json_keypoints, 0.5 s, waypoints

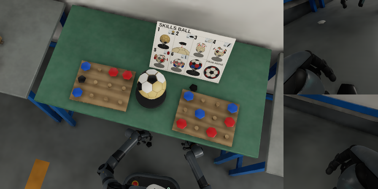R 523 -206 129, -2 41 -91, 100 -8 -5, 24, tips 17 18 124, 26 74 125, 6 44 75, -13 40 67. L 499 73 45, -33 -23 -92, -69 72 7, 17, tips 17 -23 124, 26 -70 125, 6 -44 75, -13 -40 67. Base. Camera 103 66 2334, 32 4 -95, 13 -99 0
{"right": {"points": [524.8, -255.6, 238.7, 501.0, -204.3, 130.6, 544.9, -207.7, 128.3], "thumb": [17.1, 18.3, 123.5], "index": [26.0, 73.9, 125.3], "middle": [5.6, 43.9, 75.0], "ring": [-13.1, 40.3, 66.6]}, "left": {"points": [538.9, 100.1, 155.1, 486.4, 86.1, 46.4, 512.0, 59.3, 43.9], "thumb": [16.8, -23.2, 123.8], "index": [25.6, -69.8, 124.7], "middle": [5.6, -43.8, 75.0], "ring": [-13.1, -40.2, 66.9]}, "base": [0.0, 0.0, 0.000]}

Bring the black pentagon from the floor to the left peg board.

{"right": {"points": [524.8, -253.7, 234.9, 500.7, -202.5, 126.8, 544.7, -206.1, 124.3], "thumb": [17.2, 18.2, 123.5], "index": [25.9, 73.5, 125.2], "middle": [5.6, 43.9, 75.6], "ring": [-13.1, 39.6, 66.7]}, "left": {"points": [534.9, 97.6, 150.2, 482.7, 83.5, 41.5, 508.3, 57.0, 38.9], "thumb": [16.8, -23.1, 123.8], "index": [25.6, -69.2, 124.6], "middle": [5.6, -43.9, 75.1], "ring": [-13.1, -40.2, 67.2]}}
